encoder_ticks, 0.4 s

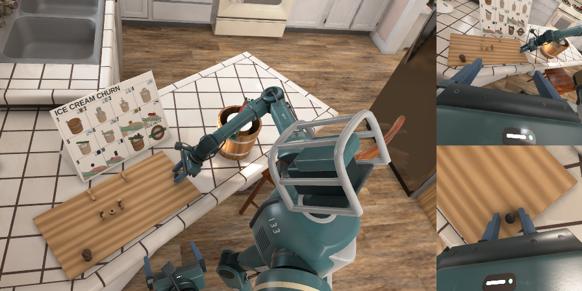R joints 77 71 -103 119 -127 43 39, 456 -266 28, 48 22 -85, 41 -91 0, 40. L joints 20 44 13 141 -87 84 1, 357 166 298, 44 -77 -45, -84 -53 9, 110. Torso joints 389. Base. Camera 283 521 1150, 3 -66 -75, -97 -21 15
2925,2858,872,3397,599,2533,2489,40,2281,2547,2194,3653,1055,2998,2064,110,389,0,0,2048

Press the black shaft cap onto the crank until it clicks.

2925,2858,872,3397,599,2533,2489,0,2281,2546,2194,3653,1055,2998,2064,110,389,0,0,2048
